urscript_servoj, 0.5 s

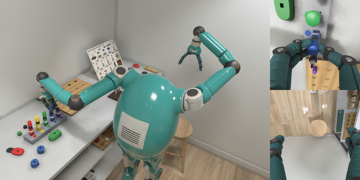R joints 116 51 -51 99 119 -115 -6, 361 -89 1233, 0 0 -100, 0 100 0, 126, tips 0 -75 146, 12 74 147, -12 74 147. L joints -64 19 81 92 -101 104 11, -281 597 918, 2 -9 -100, -2 100 -9, 11, tips 0 14 144, 12 -14 146, -12 -15 146. Torso joints 474. Base. Camera -1047 -434 1896, 74 39 -55, 52 -85 9
servoj([2.0163, 0.8956, -0.8976, 1.7272, 2.0742, -2.0157, -0.0976]) # right
rq_move(0) # right
set_thumb([0.000, -0.075, 0.146]) # right
set_index([0.012, 0.074, 0.147]) # right
set_middle([-0.012, 0.074, 0.147]) # right
servoj([-1.1164, 0.3399, 1.4102, 1.6040, -1.7691, 1.8138, 0.1959]) # left
rq_move(232) # left
set_thumb([0.000, 0.014, 0.144]) # left
set_index([0.012, -0.014, 0.146]) # left
set_middle([-0.012, -0.015, 0.146]) # left
set_torso([0.474])
set_base([0.000, 0.000, 0.0000])

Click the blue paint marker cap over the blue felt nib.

servoj([-1.1217, 0.3438, 1.4138, 1.6030, -1.7628, 1.8179, 0.1968]) # left
rq_move(255) # left
set_thumb([0.000, -0.006, 0.135]) # left
set_index([0.012, 0.002, 0.139]) # left
set_middle([-0.012, 0.006, 0.137]) # left
